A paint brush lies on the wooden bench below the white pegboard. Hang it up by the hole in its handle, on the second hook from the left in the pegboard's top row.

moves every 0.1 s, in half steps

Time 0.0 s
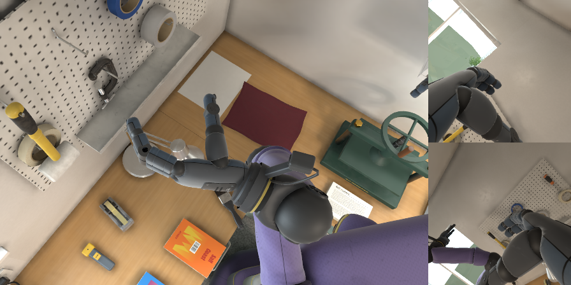C567 R621642331424499435435498576083t517489604i526592607m507592607e685717335 L499603302455494589589504546083t517511604i526408607m507408607e546673309

R500498497 L502498496
R500500497 L500502497
R502510496e518508500 L500510497e515512502
R502522496e530518500 L500520497e524522503
R502532496e527526500 L503530495e523532501
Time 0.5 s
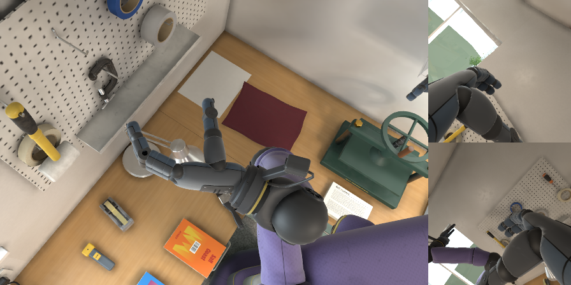C567 R621645331424499435435498576083t517489604i526592607m507592607e689719335 L498606302455494589589504546083t517511604i526408607m507408607e549675310

R502538496e524534500 L502540496e521540503
R500548497e524544497 L500548497e520550504
R500550497e520546496 L500550497e517552504
R499542496e513540499 L499542496e513544502
R500540494e510538499 L500540494e511542501
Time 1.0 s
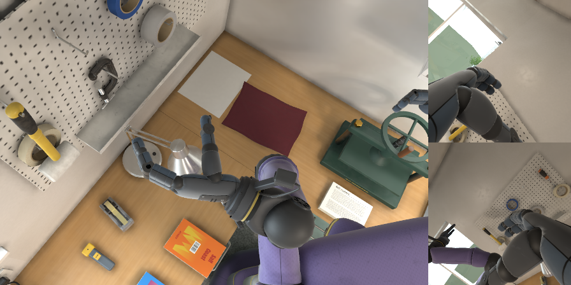C567 R621658331424499436436498576083t517489604i526592607m507592607e695730335 L499619302455494589589504546083t517511604i526408607m507408607e554687310

R502540496e510540499 L500540494e510542502
R500536497e508536501 L500538497e508540501
R500538497e508536501 L500538497e508542501
R500540497e508538501 L500540497e508542501
R500540497e508538501 L500540497e508542501
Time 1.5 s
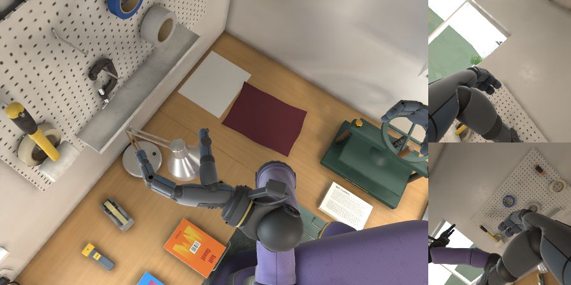C567 R621670331424499435436499576083t517489604i526592607m507592607e698740335 L499631302455494589589504546083t517511604i526408607m507408607e556698310

R500540497e508540501 L500542497e510544502
R500540497e506540500 L500540497e508542501
R499540496e506540500 L500540494e508542501
R499538496e507538502 L499538496e508540501
R499540496e508538501 L499540496e508542501
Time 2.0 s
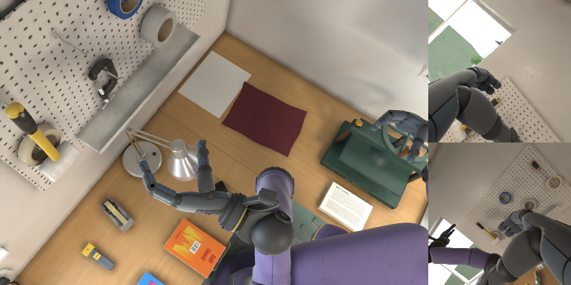C567 R621682331424499435435498576083t517489604i526592607m507592607e700751335 L499643302455494589589504546083t517511604i526408607m507408607e558709310

R500540497e508538501 L500540497e510542502
R502534496e508534501 L502536496e511536501
R502524496e507524505 L502524496e510528499
R500514494e505514503 L500514494e509516498
Re504504502 Le507506499
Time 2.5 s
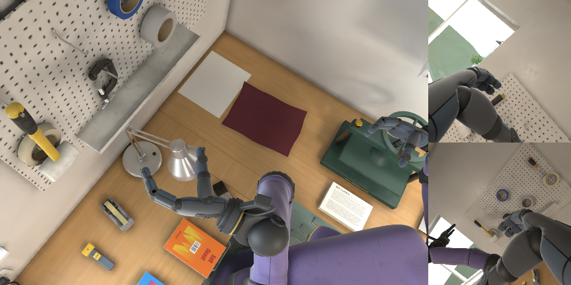C567 R621689331424499435435499576083t517489604i526592607m507592607e702758336 L499650302455494589589504546083t517511604i526408607m507408607e561716310

hold
hold
hold
L501514510497504505500t500497501i500504500m500504500e487526509
L503528524495508512500t500496501i500505500m500505500e471550515
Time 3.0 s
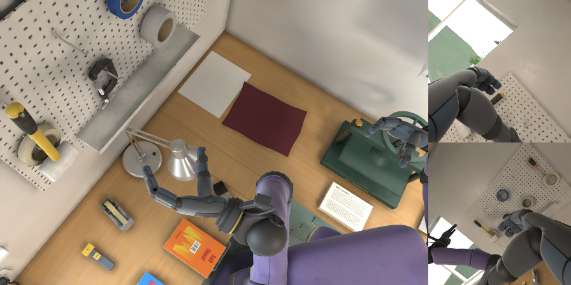C567 R621689331424499435436499576083t517489604i526592607m507592607e703758336 L499652304457494590590507544083t517510605i526410607m507410607e561718311

L502546541492512518500t500496501i500505500m500505500e453582520
L505558554490514522500t500495501i500505500m500505500e437606516
L506568561489516526500t500496501i500502500m500501500e423622504
L507572566486520529500t500485502i500510501m500505501e423630491
L509572564486520529500t500495501i500504500m500502500e421626474
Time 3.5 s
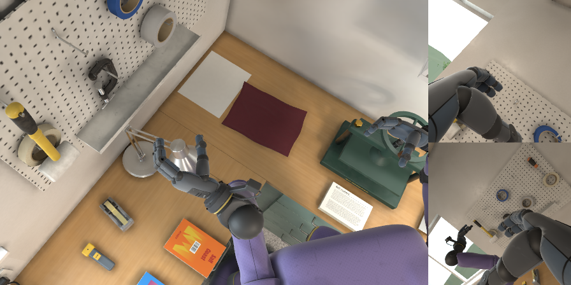C567 R621689331424499436436499576083t517489604i526592607m507592607e703758336 L501670321472496596590533528066t517499607i526417607m507417607e543746313

L510572563486520529500t500486501i500511500m500506500e416622457
L513570560486520529500t500501500i500502500m500500499e417614443
L516570558486520529500t500506499i500498500m500498500e437600438
R500498497 L520570552486520529500t500509498e461590441
L523566547486520529500
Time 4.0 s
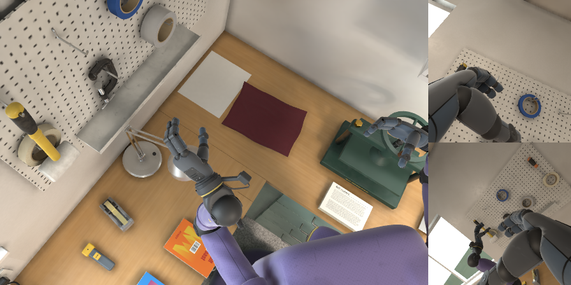C567 R621689331424499436436499576083t517489604i526592607m507592607e703758336 L506690338489505599581559505068t517501606i526418607m507418607e525776298

L526566541486520529500
L529566539487520530500
L529566536488520529500
L529566533486520529500
L529564530486518529500
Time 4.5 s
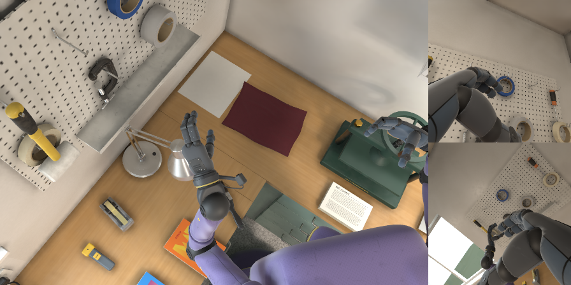C567 R621689331424499435436499576083t517489604i526592607m507592607e702758336 L514709349505518598560578483070t517503605i526417607m507417607e521792283

L532564527486518529500
L537566523486520529500e465520440
L537566518486520529500
L539566514486520529500
L539566511486520529500
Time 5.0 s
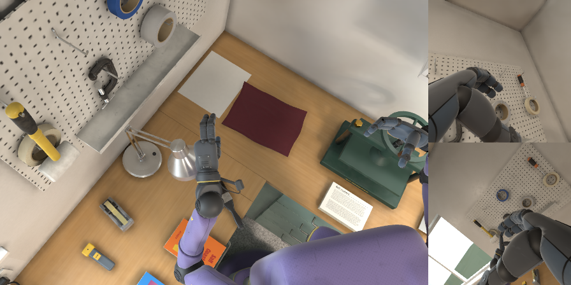C567 R621689331424499435436499576083t517489604i526592607m507592607e702758336 L524729355515535593532587462070t517503605i526417607m507417607e512797268

L541566509486520529500
L541566507486518529500
L541568504486518529500
L541570501486520529500
L541572498486520529500
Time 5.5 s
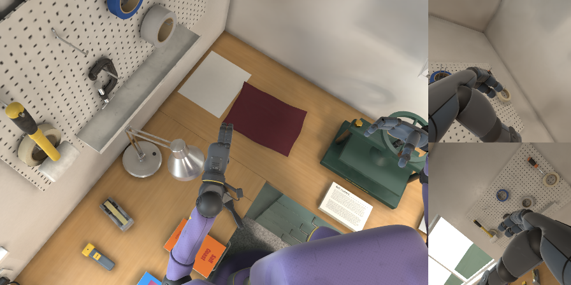C567 R621689331424499436436499576083t517489604i526592607m507592607e702758336 L535749357519552584499585447070t517503605i526417607m507417607e503794256

L541572495486520529500
L540574491486520529500
L539574490486518529500
L540578488486518529500
L539580487486520529500
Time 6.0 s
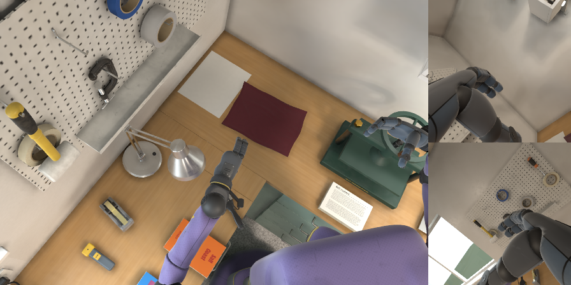C567 R621689331424499436436499576083t517489604i526592607m507592607e702758336 L546771355516568572467572439070t517503605i526417607m507417607e496788251

L535584485486520529500
L531586483486520529500
L529590482486520529500
L527594482486518529500
L524596482486518529500
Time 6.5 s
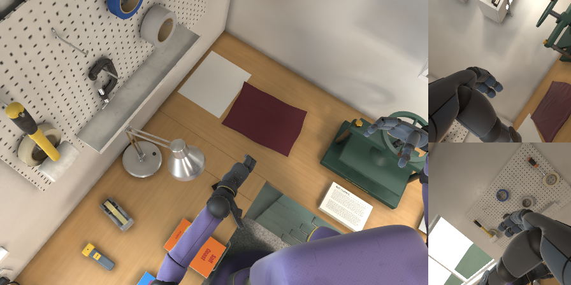C567 R621689331424499436436499576083t517489604i526592607m507592607e702758336 L553797350507580559439551439070t517503605i526417607m507417607e494784250

L520598480486520529500
L512600481484518527500
L507604483486516526500
L502604485487516525500
L500602484489516523500
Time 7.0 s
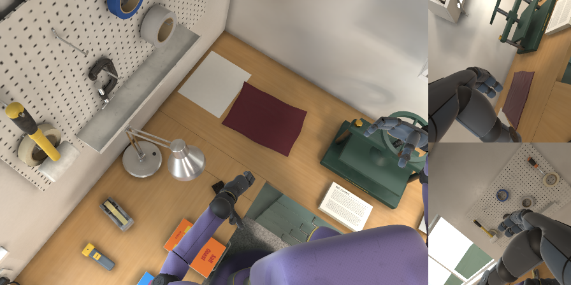C567 R621689331424499436436499576083t517489604i526592607m507592607e702758336 L555827346495588548419525446070t517503605i526417607m507417607e495785253

L499598487490514522500
L499594490492512518500
L499582493494510514500
L498566494495506510500
L499548496495504507500
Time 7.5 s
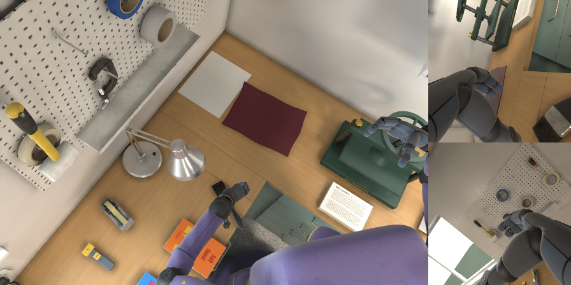C567 R621689331424499436436499576083t517489604i526592607m507592607e702758336 L553850344487589543412510453070t517503605i526417607m507417607e499789257

L502532496
L500514497500500503500
L500504497
L501498499500500500500
hold
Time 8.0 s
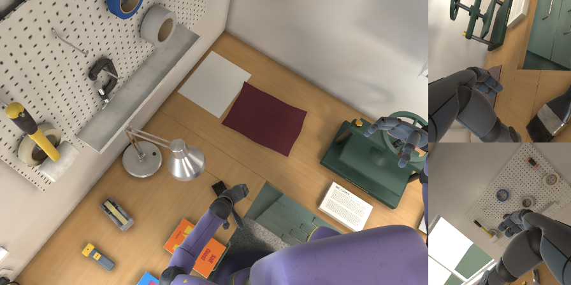C567 R621689331424499436436499576083t517489604i526592607m507592607e702758336 L553853344486590542412508453070t517503605i526417607m507417607e501791258

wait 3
L502494496
hold
L502496496
hold
hold
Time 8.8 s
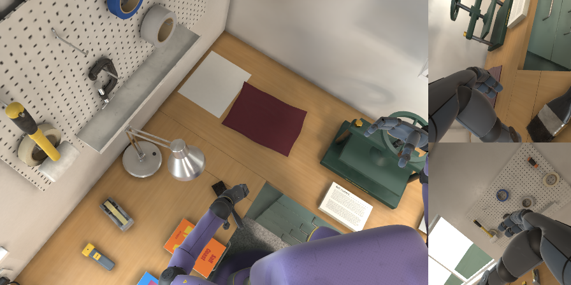C567 R621689331424499436436499576083t517489604i526592607m507592607e702758336 L554853343486590542412508453070t517503605i526417607m507417607e501791258

L497520503493500498500
L493546507485500495500
L488558511481498493500
L488562511479498495500
L490562509482498495500
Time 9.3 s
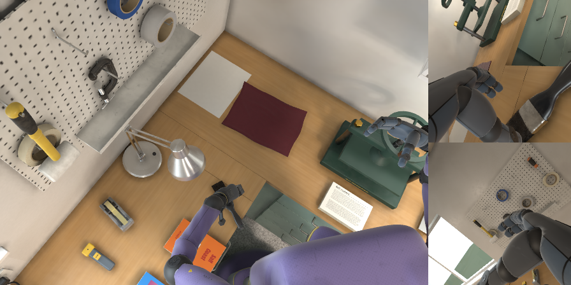C567 R621689331424499436436499576083t517489604i526592607m507592607e702758336 L551867346490596528413505451070t517503605i526417607m507417607e504790266

L493558507486498496500
L496546501
L500532497497500500500
L500516497
hold
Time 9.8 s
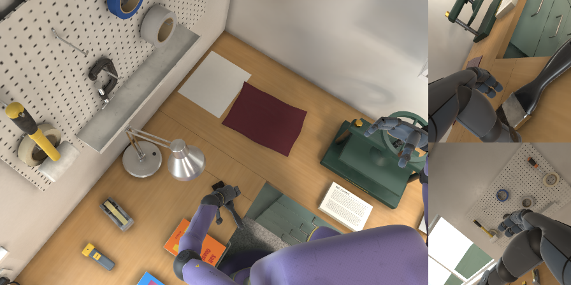C567 R621689331424499436436499576083t517489604i526592607m507592607e702758336 L550877346491597522413503451070t517503605i526417607m507417607e511794270

hold
hold
L501500499
L501504499
L501508499
L501508499
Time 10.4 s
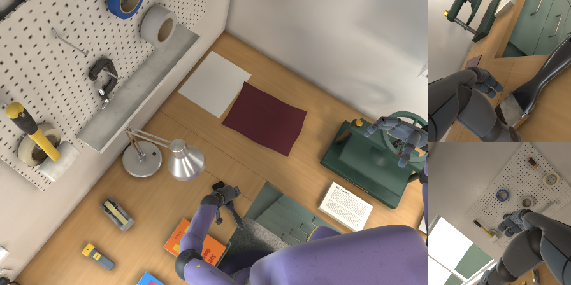C567 R621689331424499436436499576083t517489604i526592607m507592607e702758336 L550879346491597522413503451070t517503605i526417607m507417607e512795270

L500508497
L500508497
L501508499
L501508499
L500508497
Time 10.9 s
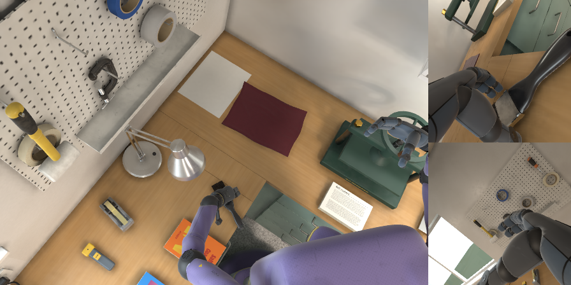C567 R621689331424499436436499576083t517489604i526592607m507592607e702758336 L550882346491597522413503451070t517503605i526417607m507417607e515797270

L500508497
L500508497
L501508499
L501508499
L499496496
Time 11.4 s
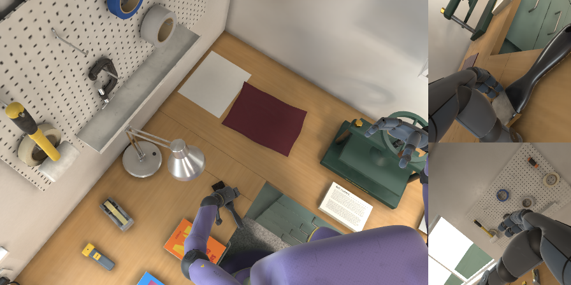C567 R621689331424499435436498576083t517489604i526592607m507592607e702758336 L550883347491597523413503450071t517504605i526417607m507417607e517798271

Lt500498501
hold
hold
hold
hold
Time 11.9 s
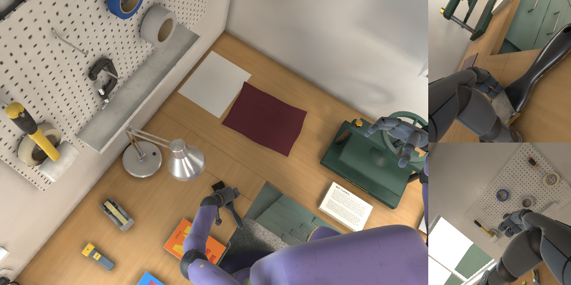C567 R621689331424499435436499576083t517489604i526592607m507592607e702758336 L550883346491597522413503451068t516502606i526419607m507419607e516798270

Lt500496500i500504500m500504500
L501498499
Li500504500m500504500
Lt500496500i500504500m500504500
Lt500495500i500504500m500504500
Li500505500m500505500
Lt501495500i500505500m500505500
Lt501495500i500505500m500505500
Lt501495500i500505500m500505500
Lt501495500i500505500m500505500
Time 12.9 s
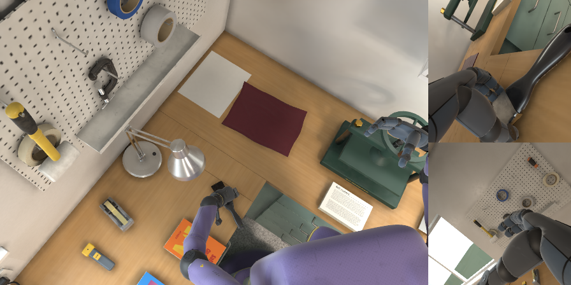C567 R621689331424499436436499576083t517489604i526592607m507592607e702758336 L550883347491597523413503451051t516495605i526428607m507428607e516798271

Lt500495500i500505500m500505500
Lt500495500i500505500m500505500
Lt501500500i500500499m500502500
Lt501487499i500508498m500504499
Lt502473496i500517495m500509498
Lt503463491i500524492m500513497
hold
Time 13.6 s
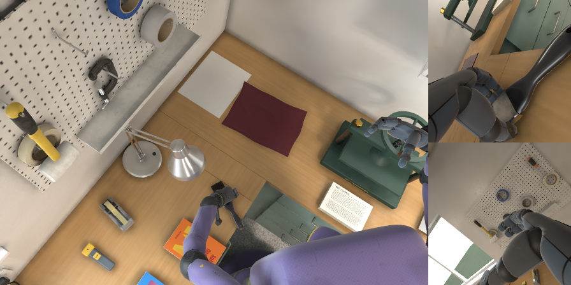C567 R621689331424499435436499576083t517489604i526592607m507592607e702758336 L550883346491597522413503451045t516491605i526431606m507431606e516798270

Lt504463491i500525492m500514497
hold
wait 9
R500494497 L500496497e507504496
R500482497e506480498 L500484497e515502487
R500466494e512462495 L501466499e519490483
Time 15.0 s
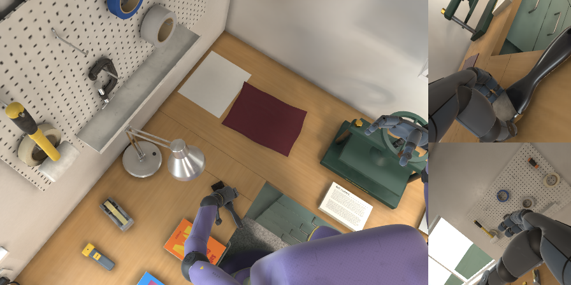C567 R621686331424499436436499576083t517489604i526592607m507592607e703756335 L550881346491597522413503451045t516491606i526431606m507431606e517798269

R502452493e510450496 L501450499t503470494i500520495m500512498e517478483
R503448495e506448498 L502444496t503472494i500519495m500511498e511472485
R501452499e504452499 L500450497t503468493i500521494m500512498e512470489
R499456499e503456497 L500454500t504467492i500523493m500513497e513470494
R500458497e503458497 L501458499t504465491i500524493m500514497e513470494
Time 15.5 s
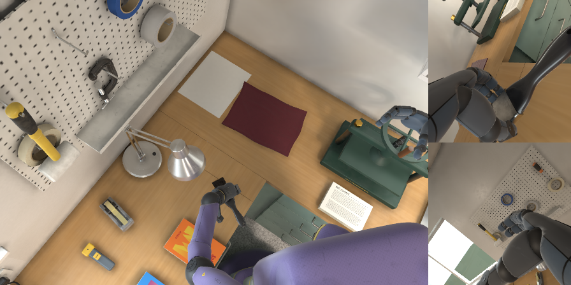C567 R621674331424499435436499576083t517489604i526592607m507592607e705743335 L550868347491597523413503451045t516491606i526431606m507431606e520791265

R502462496e503462497 L500460497t504464490i500525492e513470497
R502460496e503460497 L500460497e514470495
R500464497e504464496 L500464497e519472497
R500478497e506476495 L500478497e524478500
Re504492496 L501490499500498500500e518490502
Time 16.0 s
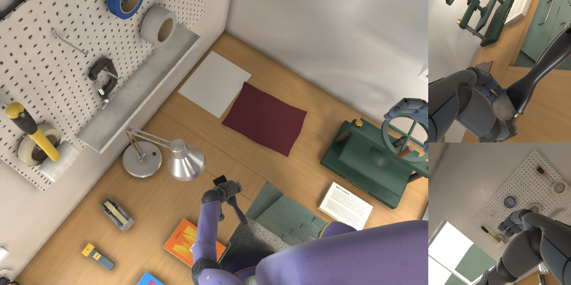C567 R621666331424499436436498576083t517489604i526592607m507592607e707733334 L550860346491597523413503451044t517491606i526431606m507431606e525783264

hold
hold
R500496497
hold
L499492496501496499500
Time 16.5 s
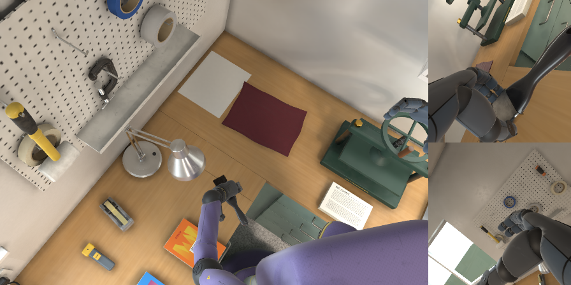C567 R621666331424499436436499576083t517489604i526592607m507592607e707733334 L550860346491597522414503450044t517491606i526431606m507431606e525783263

L498484491503490497500
L498476486504482496500
L498466480507476496500
L499458477507470496500
L499454474507466493500
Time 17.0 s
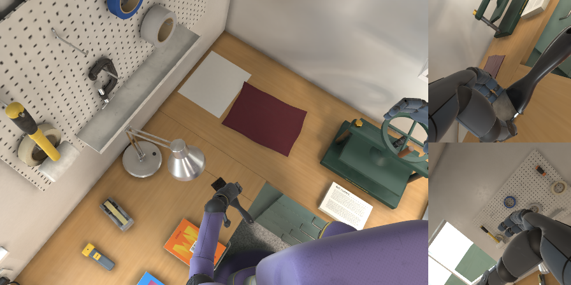C567 R621666331424499435436499576083t517489604i526592607m507592607e707733334 L549852342489596526426509433044t517491606i526431606m507431606e521785252

L499452474509464492500
L499452474510464494500
L499452477509464495500
L496450477509464495500
L494446478509464495500
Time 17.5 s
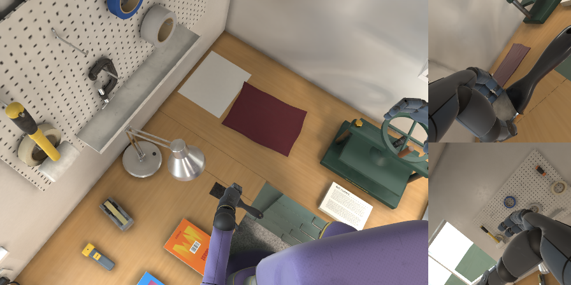C567 R621666331424499435435499576083t517489604i526592607m507592607e707733334 L549839336485594530454520414044t517491606i526431606m507431606e529791234

L493444480509464495500
L494442481509464495500
L494440481509464495500e567512467
L494440481509464495500e550508475
L494440484509464495500e535504482
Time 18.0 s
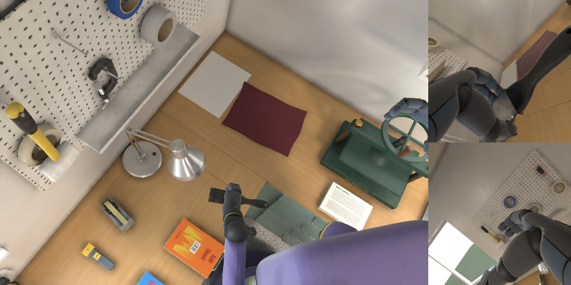C567 R621666331424499435436499576083t517489604i526592607m507592607e707733334 L547824332480593532486530405044t517491606i526431606m507431606e545794222

L492436485509464495500e529502488
L492434485509464495500e524500494
L490434485507464493500e518502500
L489430488510464494500e512504508
L488428489510466494500e506504516
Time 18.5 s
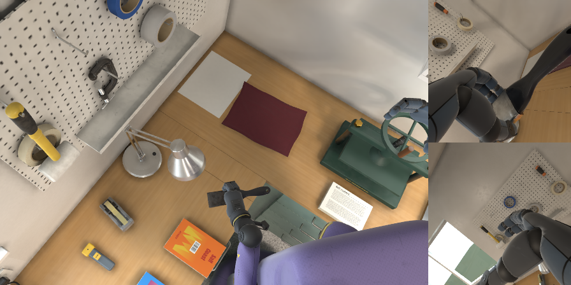C567 R621666331424499436436499576083t517489604i526592607m507592607e707733334 L544805328474591532521538410044t517491606i526431606m507431606e551795221

L485428489509466495500e501504526
L485428489509464495500e496504535
L485426489507464493500e492504545
L481424490507464493500e485502556
L478422493509464495500e481500565
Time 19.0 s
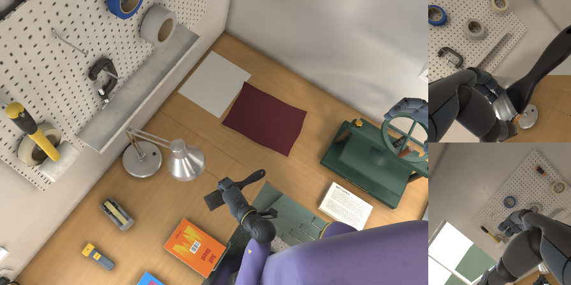C567 R621666331424499436436499576083t517489604i526592607m507592607e707733334 L539786326469590530551543426044t517491606i526431606m507431606e550796231

L476420494509466495500e477498577
L473420494509466495500e479494585
L472420493509464495500e499490589
L472420493507464493500e522486591
L471418494507464493500e534480593
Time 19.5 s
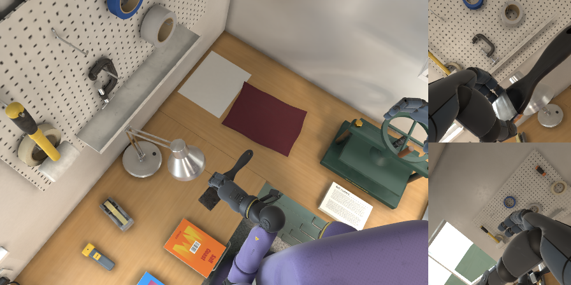C567 R621666331424499436436499576083t517489604i526592607m507592607e707733334 L531764325464590527575544451044t517491606i526431606m507431606e548794253

L468418494509464495500
L463418495509464495500
L456416496509464495500e511454597
L453414496509466495500e523446595
L453414496509466495500e524440591
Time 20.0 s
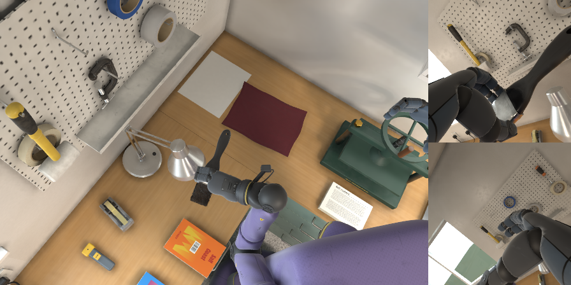C567 R621666331424499436436499576083t517489604i526592607m507592607e707733334 L520741324461590522589543483044t517491606i526431606m507431606e554783279

L451414496509464495500e515430586
L448414495509464495500e500424578
L444414497509464495500e487420570
L439414498509466495500e475416562
L434414497509466495500e466414555
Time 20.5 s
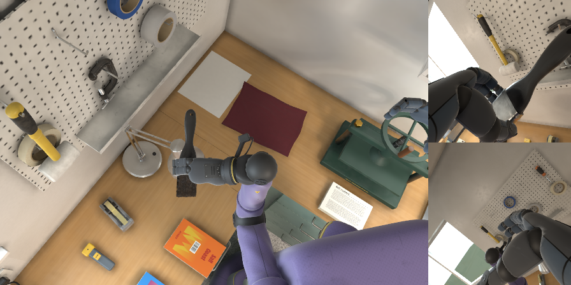C567 R621666331424499436436499576083t517489604i526592607m507592607e707733334 L505718324460591516591537517044t517491606i526431606m507431606e552761300

L431416494510466496500
L429418496510466496500
L428418497509466495500e461408529
L429422499507470496500e476406524
L432426504507474496500e474408515
